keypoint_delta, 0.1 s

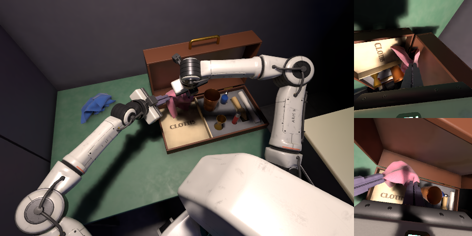R 50 619 516, 5 91 42, 91 -21 35, 3. L -52 619 484, 46 56 69, -57 -40 72, 3. Base. Camera 1584, 0 85 53, 100 1 0

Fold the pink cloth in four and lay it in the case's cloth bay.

R508521476508499500500501496 L504514478503509490497505496 B500500500
